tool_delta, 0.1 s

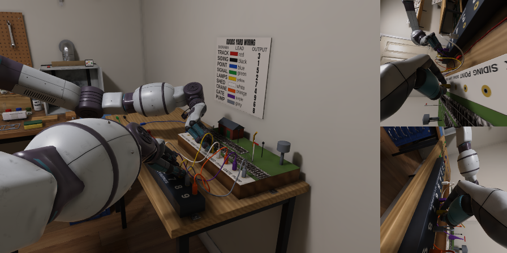R -29 378 679, 67 69 29, -28 -13 95, 0, tips 18 47 152, 24 71 155, 9 56 79. L 76 368 846, 58 67 -47, 49 18 85, 0, tips 17 -48 152, 25 -72 155, 9 -56 79. Base. Camera 445, 0 33 94, 100 -1 0

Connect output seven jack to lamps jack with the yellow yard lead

R501501501501501500500t507530487i506467485m500500500 L500499502499501500500t509470487i505533485m500500500 B500500500
